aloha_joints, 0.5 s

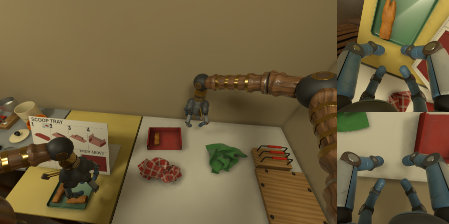R joints 26 90 -113 82 94 -67 7, 752 -105 137, 0 0 -100, 65 76 0, 63, tips 0 -41 179, 41 0 179, 0 42 179, -40 0 178. L joints 91 85 -124 137 65 -74 -62, 353 402 98, -8 -1 -100, 40 92 -4, 55, tips 0 37 179, 37 0 179, 0 -37 179, -37 0 179. Torso joints 477. Base. Camera 117 9 863, 69 5 -72, 8 -100 0
[1.584, 1.487, -2.167, 2.386, 1.127, -1.285, -1.088, 0.28, 0.000, 0.037, 0.179, 0.037, 0.000, 0.179, 0.000, -0.037, 0.179, -0.037, 0.000, 0.179, 0.447, 1.576, -1.976, 1.436, 1.634, -1.168, 0.114, 0.32, 0.000, -0.041, 0.179, 0.041, 0.000, 0.179, 0.000, 0.042, 0.179, -0.040, 0.000, 0.178, 0.477, 0.000, 0.000, 0.000]

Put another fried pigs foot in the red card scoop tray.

[1.682, 1.565, -2.257, 2.316, 1.162, -1.161, -1.463, 0.28, 0.000, 0.037, 0.179, 0.037, 0.000, 0.179, 0.000, -0.037, 0.179, -0.037, 0.001, 0.179, 0.446, 1.575, -1.976, 1.433, 1.635, -1.168, 0.111, 0.32, 0.000, -0.040, 0.179, 0.041, 0.000, 0.179, 0.000, 0.041, 0.179, -0.041, 0.000, 0.178, 0.477, 0.000, 0.000, 0.000]
